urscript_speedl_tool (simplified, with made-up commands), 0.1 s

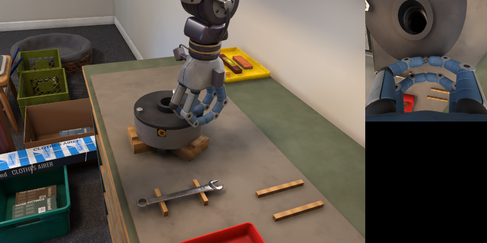R 49 377 565, -1 100 1, 80 0 61, 7, tips 18 -11 131, 18 12 131, -18 6 130, -18 -6 129. Base. Camera 483, 2 56 83, 100 -4 0

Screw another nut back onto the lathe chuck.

speedl(in_tool([0.003, -0.039, 0.001, 0.01, 0.00, 2.09]), a=5)
rq_move(255)
set_thumb([0.000, 0.000, 0.000])
set_index([0.000, -0.010, -0.005])
set_middle([0.000, 0.000, 0.000])
set_ring([0.000, 0.000, 0.000])
set_base([0.000, 0.000, 0.00])
